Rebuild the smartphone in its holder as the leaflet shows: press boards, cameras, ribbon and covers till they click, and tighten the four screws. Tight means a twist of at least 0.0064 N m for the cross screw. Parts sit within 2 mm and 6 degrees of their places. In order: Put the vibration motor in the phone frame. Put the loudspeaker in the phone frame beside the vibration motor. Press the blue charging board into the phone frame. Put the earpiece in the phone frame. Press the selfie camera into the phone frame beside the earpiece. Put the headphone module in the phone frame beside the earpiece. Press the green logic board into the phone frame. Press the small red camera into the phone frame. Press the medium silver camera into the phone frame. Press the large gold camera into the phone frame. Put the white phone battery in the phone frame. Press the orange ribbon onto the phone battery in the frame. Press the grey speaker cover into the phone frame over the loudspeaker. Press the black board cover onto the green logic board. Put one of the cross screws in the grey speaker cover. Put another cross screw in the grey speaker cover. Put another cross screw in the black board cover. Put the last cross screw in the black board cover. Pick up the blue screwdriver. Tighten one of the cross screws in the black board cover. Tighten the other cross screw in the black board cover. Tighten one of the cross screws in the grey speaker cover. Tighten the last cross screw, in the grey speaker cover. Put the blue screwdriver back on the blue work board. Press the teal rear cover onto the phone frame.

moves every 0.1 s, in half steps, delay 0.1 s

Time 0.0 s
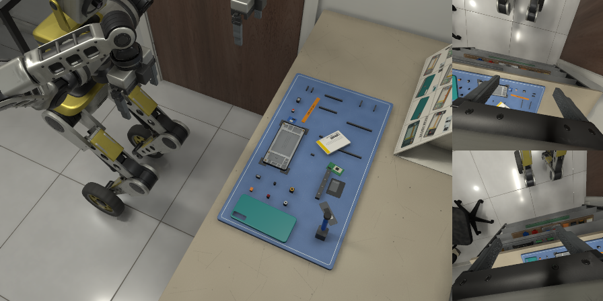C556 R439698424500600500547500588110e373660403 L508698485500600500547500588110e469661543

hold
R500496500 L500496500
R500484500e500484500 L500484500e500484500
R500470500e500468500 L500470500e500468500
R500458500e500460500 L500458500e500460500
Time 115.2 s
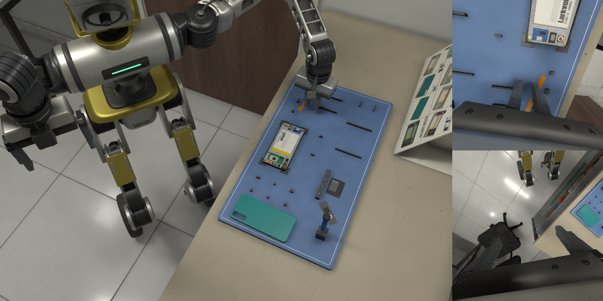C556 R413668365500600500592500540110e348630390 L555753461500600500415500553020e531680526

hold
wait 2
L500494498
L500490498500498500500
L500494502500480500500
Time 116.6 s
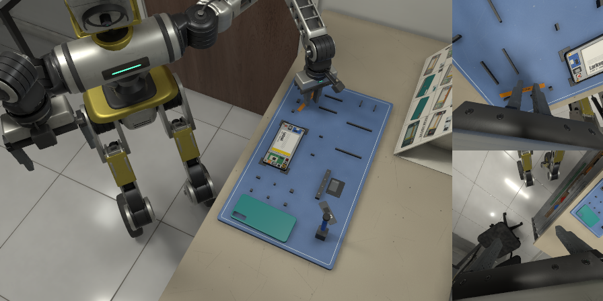C556 R413668365500600500592500540110e348631390 L555752464500600500411500454020e528680529

L498500510500408500500e493498507
L500500510500408500500e493498507
L500500510500408500500e493500507
L500500512500406500500e490500510
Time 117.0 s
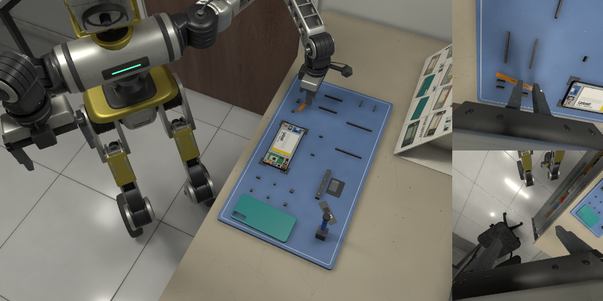C556 R413668365500600500592500540110e348631390 L554752466500600500463500407020e527679530

L500500512500406500500e490498510
L498500510500408500500e493498505
L499500508500410500500e493496505
L500502510500422500500e493500507
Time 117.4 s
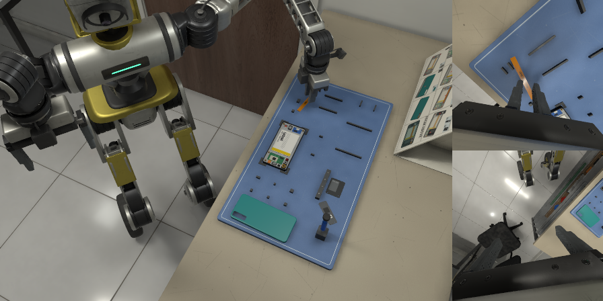C556 R413668365500600500592500540110e348630390 L554752469500600500533500406020e525679532

L500504508500436500500
L499506504500456500500
L500506502500474500500
L500504502500486500500
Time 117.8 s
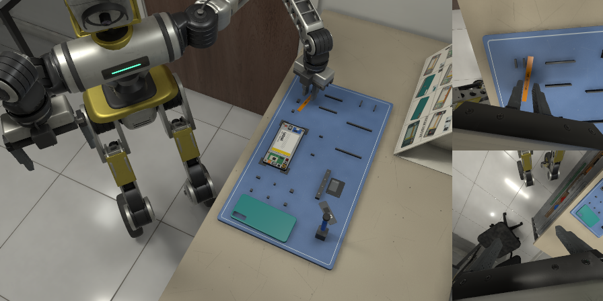C556 R413668365500600500592500540110e348630390 L554753470500600499574500432020e524679533

hold
hold
hold
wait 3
L500494500
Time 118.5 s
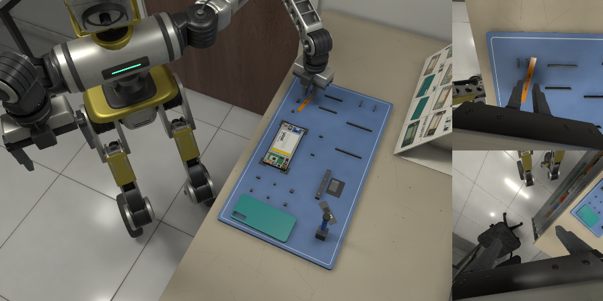C556 R413668365500600500592500540110e348630390 L554754470500600499578500437020e524679533

L500490500500502500500
L500494500500522500500
L500498500500546500500
L500500500500570500500e500504500
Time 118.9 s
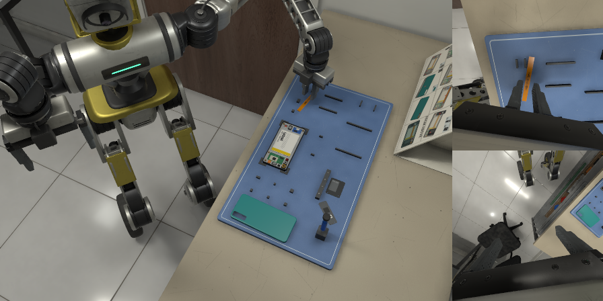C556 R413668365500600500592500540110e348630390 L554752471500600500569500428020e523678533

L500500500500588500500
L500500500500596500500
L500500500500596500500e500502500
L500500500500596500500
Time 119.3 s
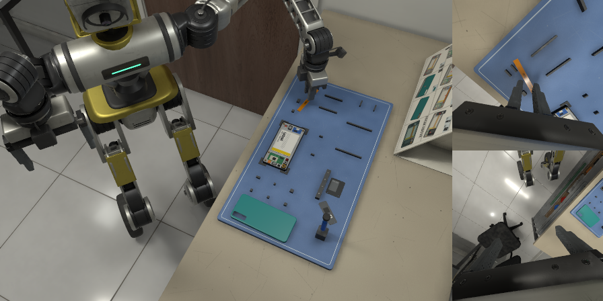C556 R413668365500600500592500540110e348630390 L554752471500600500510500400020e523678533

L500500500500596500500
L500500500500596500500e503500496
L500500500500596500500
L500500500500598500500e500502500
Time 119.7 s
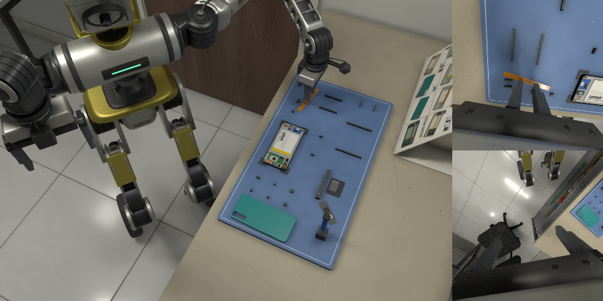C556 R413668365500600500592500540110e348630390 L554752470500600500440500420020e524678533

L500500500500598500500
L500500500500596500500
L500500500500596500500e500498500
L500500500500596500500
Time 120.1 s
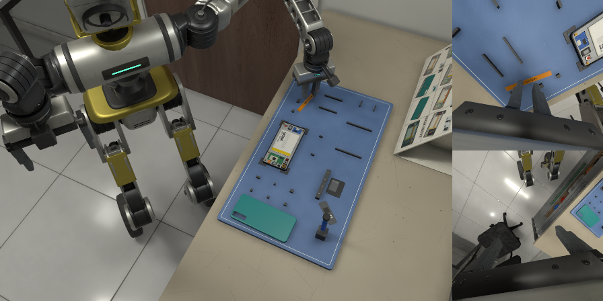C556 R413668365500600500592500540110e348631390 L554752471500600500402500482020e524678533

L500500500500594500500e500502500
L500502500500582500500
L500504500500566500500
L500506500500546500500
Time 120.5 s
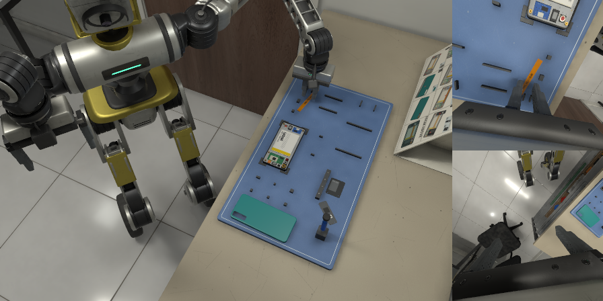C556 R413668365500600500592500540110e348631390 L554753471500600501411500546020e524678533

L500506500500528500500
L500504500500514500500
L500502500500506500500
hold
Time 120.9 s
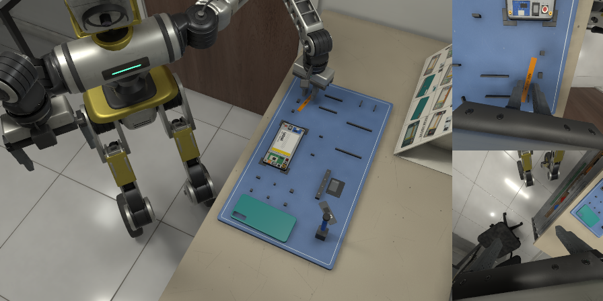C556 R413668365500600500592500540110e348631390 L554754470500600500422500563020e524677532

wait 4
L500506500
L500514500e502508500
L500516500
L500516500
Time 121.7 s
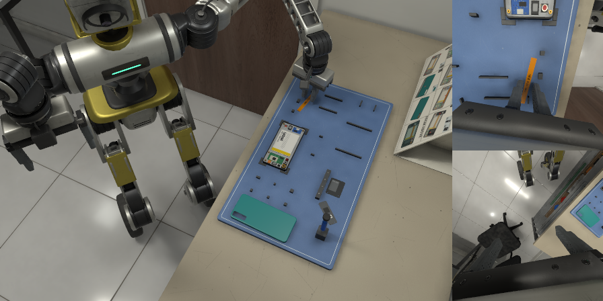C556 R413668365500600500592500540110e348631390 L554755471500600500422500563020e524678532

L500512500
L500508500
hold
hold
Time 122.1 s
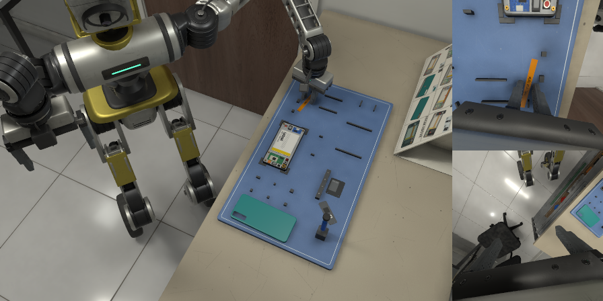C556 R413668365500600500592500540110e348630390 L554758470500600500422500563020e525678532

hold
L502502500500500500497
hold
L500502500500500500497
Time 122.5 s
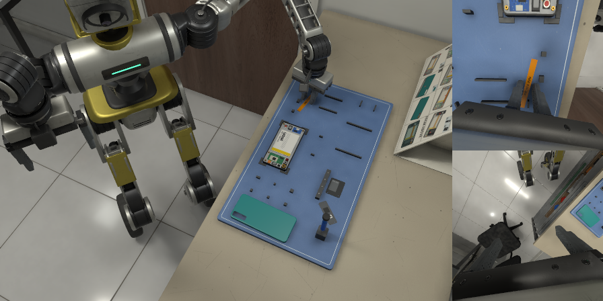C556 R413668365500600500592500540110e348630390 L554758470500600500422500563017e525678532

L500502500
L500502500500500500497
hold
L500502500500500500497
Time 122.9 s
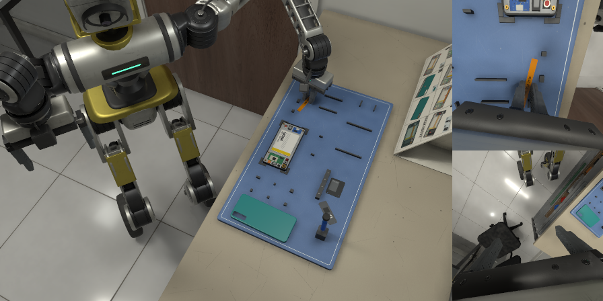C556 R413668365500600500592500540110e348630390 L554758471500600500422500563011e525678532

hold
hold
hold
hold
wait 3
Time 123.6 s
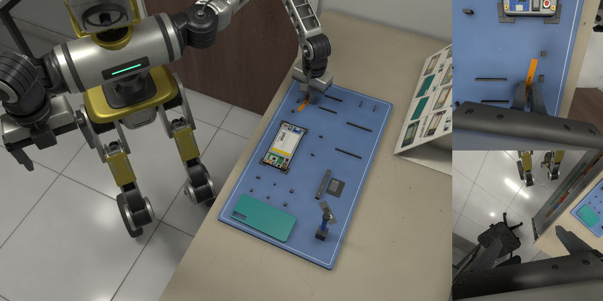C556 R413668365500600500592500540110e348630390 L554758471500600500422500563010e525678532

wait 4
L500484500
L498468498
L492470480500496500500
L481482458500494500500
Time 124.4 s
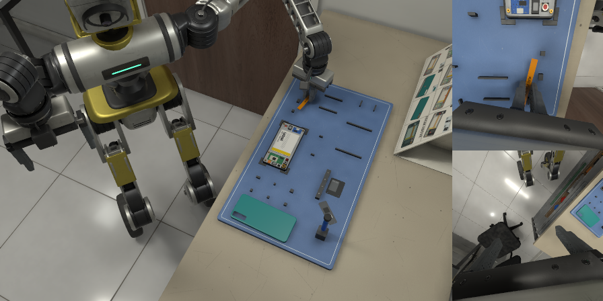C556 R413668365500600500592500540110e348630390 L554754470500600500422500563010e524678532

L471494436500492500500
L466500422500488500500
L463500416500486500500
L463500414500488500500
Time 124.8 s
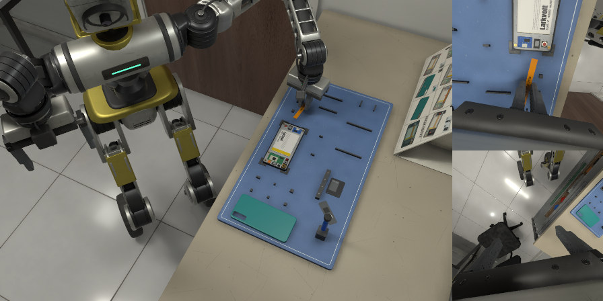C556 R413668365500600500592500540110e348630390 L548752457500600500418500557010e532680525

L461500415500488500500
L463500418500488500500
L469500429500490500500
L474502442500490502500
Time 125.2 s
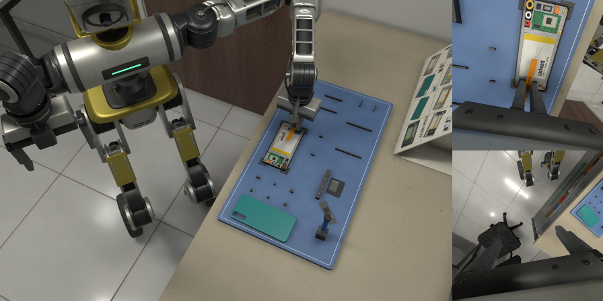C556 R413668365500600500592500540110e348630390 L540752438500600501413500549010e543685509

L481508460
L488514475498496500500
L496512489
L499506496
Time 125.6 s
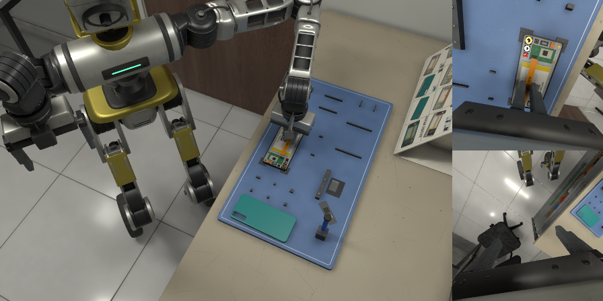C556 R413668365500600500592500540110e348630390 L535754429500600501410500545010e547688499

hold
hold
hold
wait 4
L500504500
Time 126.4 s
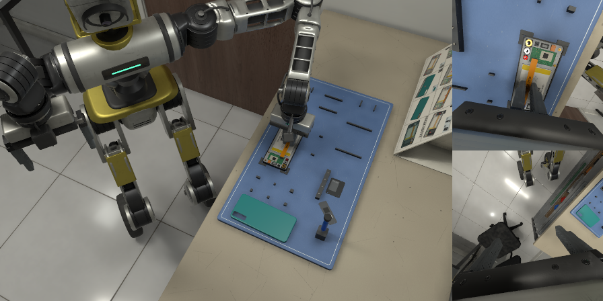C556 R413668365500600500592500540110e348630390 L535755428500600500410500544010e547688499

L500508500
L500508500
hold
L500502500
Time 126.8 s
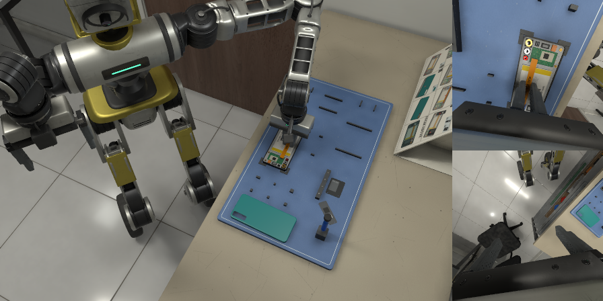C556 R413668365500600500592500540110e348630390 L535756428500600500410500544010e547688498

hold
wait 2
L500500500500500500505
hold
hold
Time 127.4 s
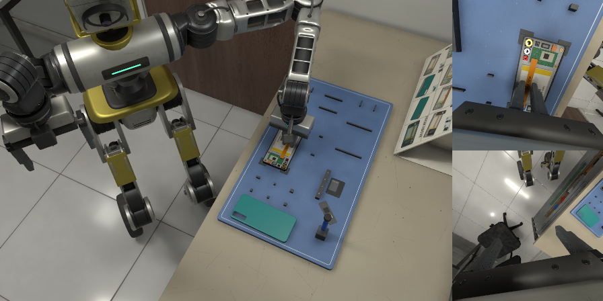C556 R413668365500600500592500540110e348630390 L535756428500600500410500544015e547688498

hold
L500498500
L500494500
L500492500
hold
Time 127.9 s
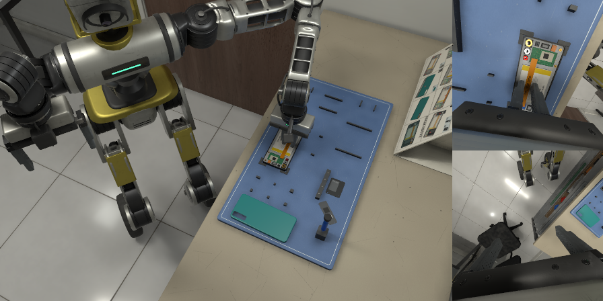C556 R413668365500600500592500540110e348630390 L535755428500600500410500544015e547688498

hold
L500500500500500500485
hold
hold
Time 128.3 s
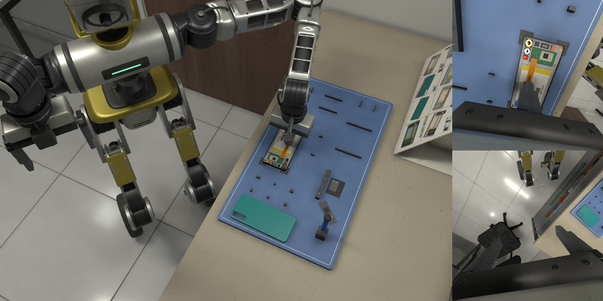C556 R413668365500600500592500540110e348630390 L535755428500600500410500544000e547688498

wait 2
L500502500
L500506500
L500508500
L500510500
L500510500
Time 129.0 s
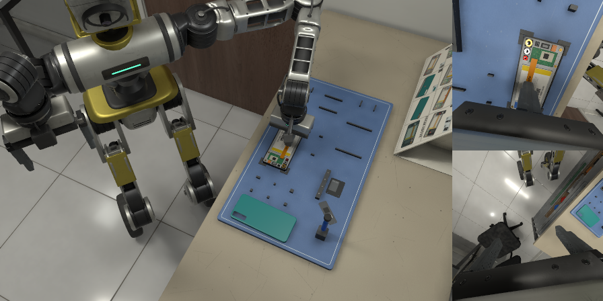C556 R413668365500600500592500540110e348630390 L535756428500600500410500544000e547688498

L502512500
L500512500
hold
hold
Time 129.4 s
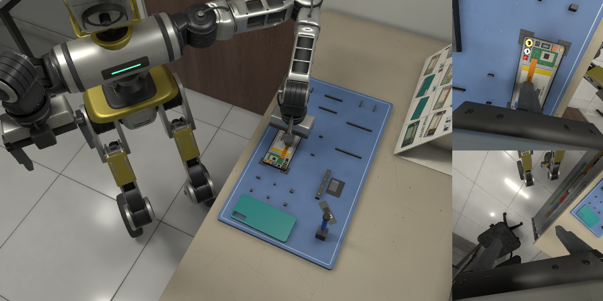C556 R413668365500600500592500540110e348630390 L535756428500600500410500544000e547688498

hold
hold
hold
L500508500
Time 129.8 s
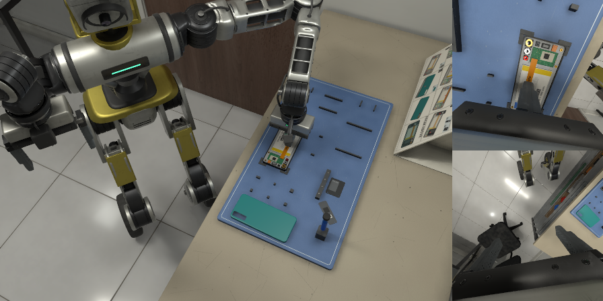C556 R413668365500600500592500540110e348630390 L535756428500600500410500544000e547688498

L500494500
L502480498500500500528
L508476479498492502500
L516482456495482503500
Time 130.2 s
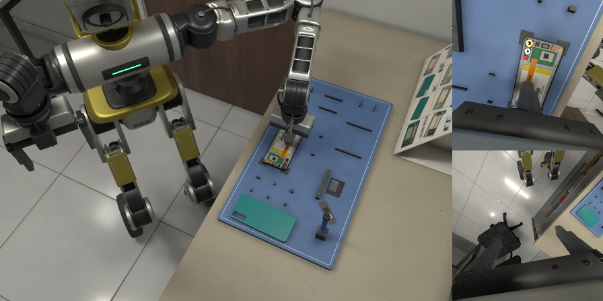C556 R413668365500600500592500540110e348631390 L535754428500600500410500544006e547688498

L527492432493472503500
L532498415491466502500e514508436
L534500409491464502500e511506431
L535500409490462500500
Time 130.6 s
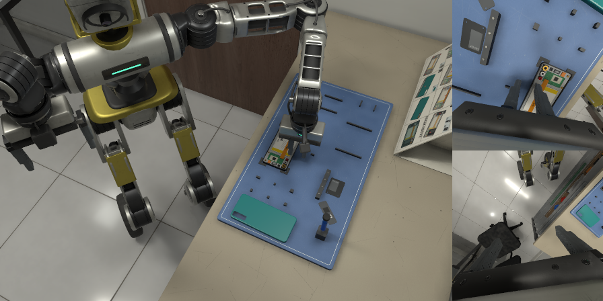C556 R413668365500600500592500540110e348631390 L541752414498600495403499526028e549690488

L535500411490462500500
L535500409490464500500
L535500409488464498500
L535500411488464498500
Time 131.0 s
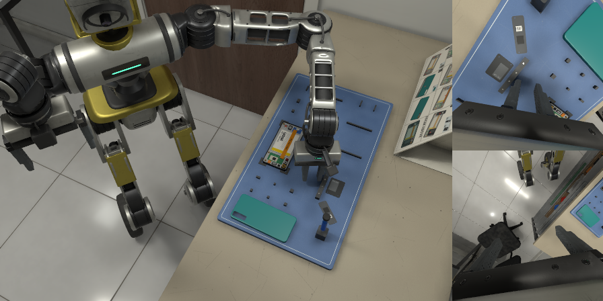C556 R413668365500600500592500540110e348631390 L549752394499599488400499497028e550692472

L531500422490468498500
L524502437493474497500
L516504456494482497500
L511506474496490497500
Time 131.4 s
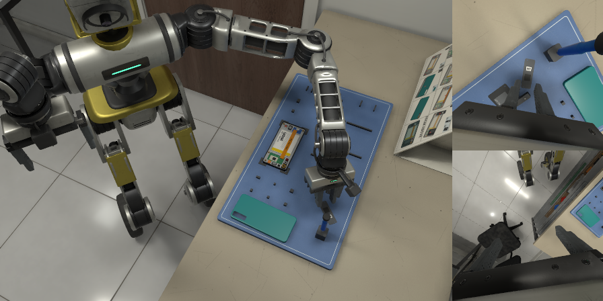C556 R413668365500600500592500540110e348631390 L555752377504598482404499473028e548694459

L506506489498494500500
L503506496
L500502498
hold
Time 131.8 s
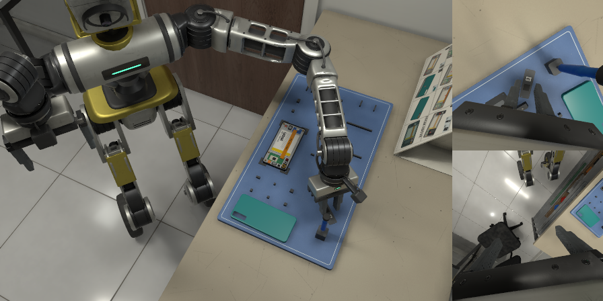C556 R413668365500600500592500540110e348631390 L557753373506598481405499468028e547695456

hold
L500500500
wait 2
L500506500
L500512500
L500516500
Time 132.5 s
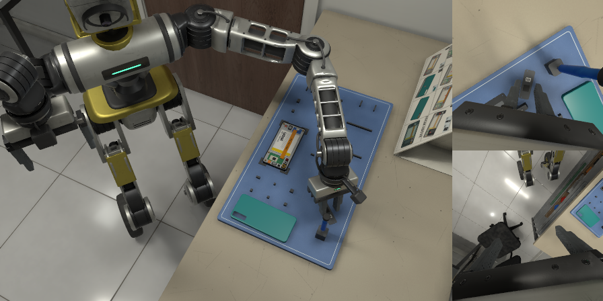C556 R413668365500600500592500540110e348631390 L557754373506598481405499468028e547695455

L500514500
L500510500
L500508500
L500508500
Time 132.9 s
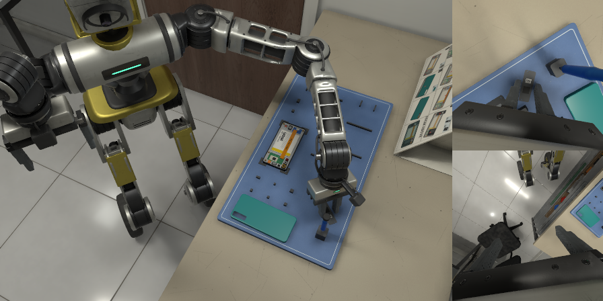C556 R413668365500600500592500540110e348631390 L557757373506598481405499468028e547696455

L500506500
hold
L500502500500500500497
L500502500500500500496
